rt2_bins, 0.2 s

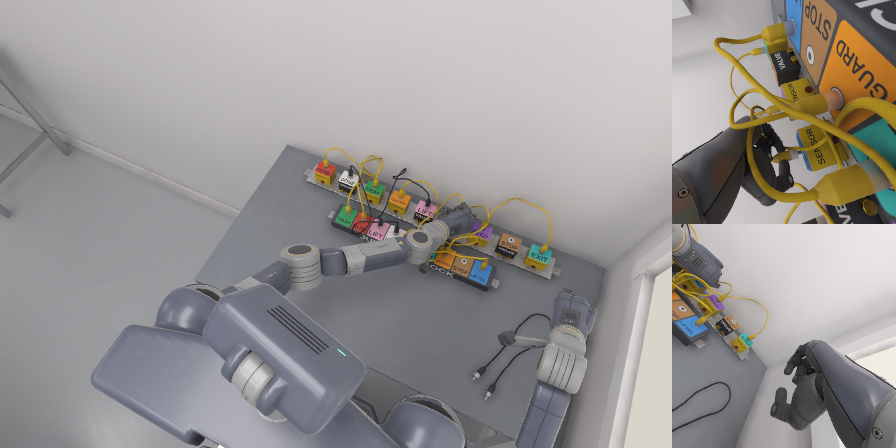R 477 -418 240, 32 -28 -90, 94 15 29, 11, tips 18 28 107, 17 65 108, 6 44 74, -10 40 66, -22 39 60. L 733 -113 89, 86 29 -43, -34 94 -5, 2, tips 16 -35 106, 18 -58 107, 6 -45 63, -10 -43 56, -22 -42 50. Base. Camera -15 -140 1236, 42 24 -87, 45 -89 -3

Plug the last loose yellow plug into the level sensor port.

0 128 128 128 128 128 128 226 128 128 128 128 128 128 128 128 128 128 128 128 128 128 128 128 128 128 128 128 128 255 128 126 126 129 130 126 128 128 128 128 128 128 128 128 128 128 128 128
